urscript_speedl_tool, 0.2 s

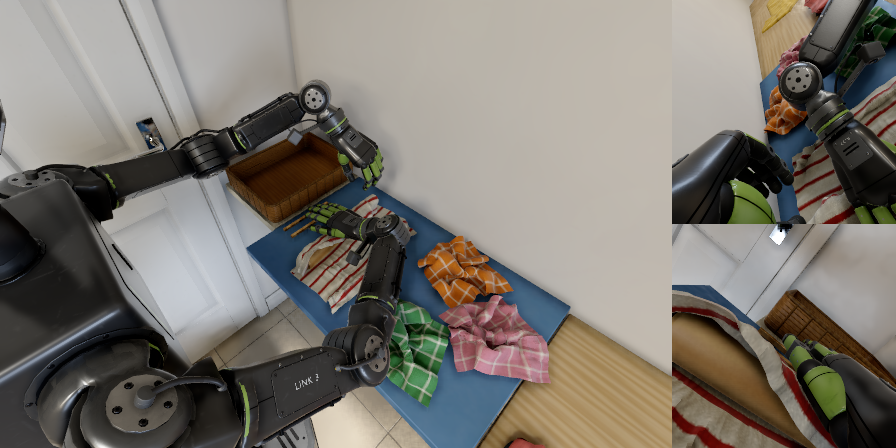R -38 685 598, -29 92 26, -69 -38 62, 29, tips 56 104 75, 27 143 97, 4 153 102, -18 145 98, -40 123 85. L 34 517 644, 10 98 14, -78 -1 62, 30, tips 15 -25 124, 21 -69 125, 4 -70 125, -12 -70 122, -28 -71 109. Base. Camera 669, -3 72 69, 100 4 0

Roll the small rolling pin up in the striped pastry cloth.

speedl(in_tool([0.001, -0.034, -0.019, 0.00, 0.00, 0.00]), a=5) # right
rq_move(177) # right
set_thumb([0.000, 0.000, 0.000]) # right
set_index([0.000, 0.000, 0.000]) # right
set_middle([0.000, 0.000, 0.000]) # right
set_ring([0.000, 0.000, 0.000]) # right
set_little([0.000, 0.000, 0.000]) # right
speedl(in_tool([0.000, 0.000, 0.000, 0.00, 0.00, 0.00]), a=5) # left
rq_move(176) # left
set_thumb([0.000, 0.000, 0.000]) # left
set_index([0.000, 0.000, 0.000]) # left
set_middle([0.000, 0.000, 0.000]) # left
set_ring([0.000, 0.000, 0.000]) # left
set_little([0.000, 0.000, 0.000]) # left
set_base([0.000, 0.000, 0.00])
